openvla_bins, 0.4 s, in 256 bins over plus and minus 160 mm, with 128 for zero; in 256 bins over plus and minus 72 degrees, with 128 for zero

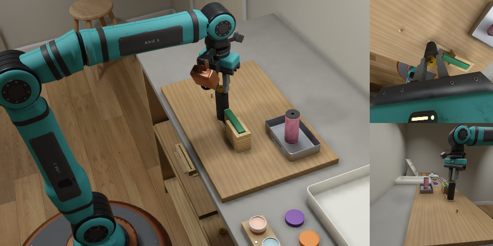R 109 -109 1457, 10 75 65, 83 29 -47, 24. Camera 1033, -10 -75 -65

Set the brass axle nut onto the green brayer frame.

128 128 128 129 137 136 81
